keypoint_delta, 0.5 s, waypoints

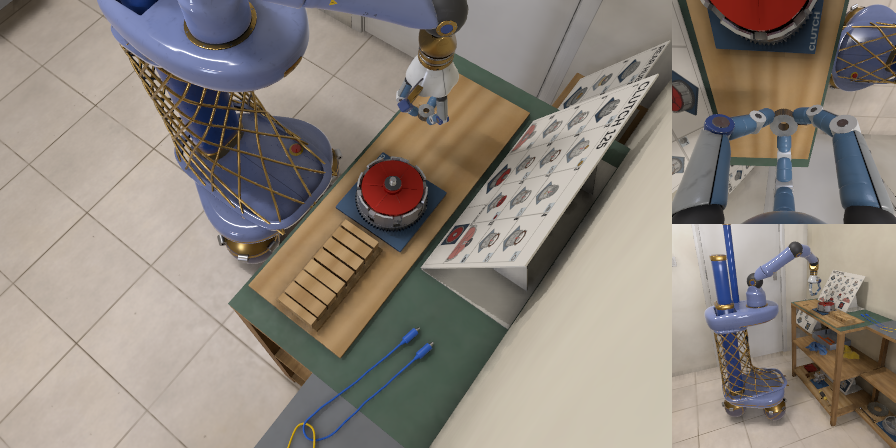R 130 897 645, -1 100 0, -41 0 91, 24, tips 0 -21 145, 18 9 145, -17 10 145. Base. Camera 1838, -4 91 41, 100 5 0

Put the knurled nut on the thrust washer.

R451492400501501518498501481t500527484i465482473m533479473 B500500500
